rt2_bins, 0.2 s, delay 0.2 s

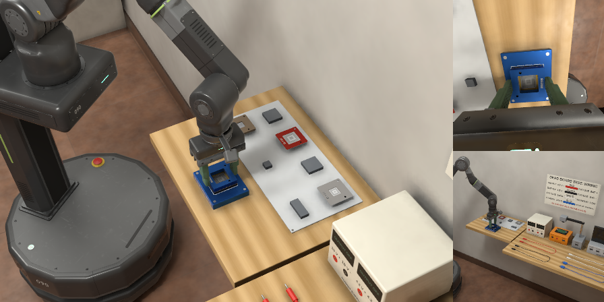R 606 -143 42, 0 0 -100, -64 -77 0, 57. Camera 1037 -925 1054, -32 61 -72, 91 41 -5

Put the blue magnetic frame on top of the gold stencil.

0 128 128 128 128 128 128 88
